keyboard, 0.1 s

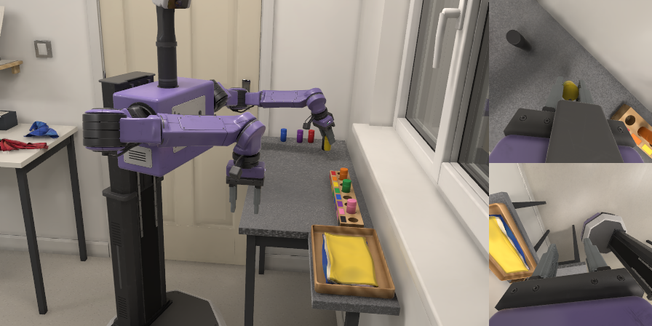R 14 543 1099, 0 100 0, -99 0 11, 50. L 381 615 1919, 40 89 21, 45 1 -89, 29. Base. Camera 1515, 1 36 93, 100 -2 0

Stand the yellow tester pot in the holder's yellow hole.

L> a7 r1 s22 e3 x4
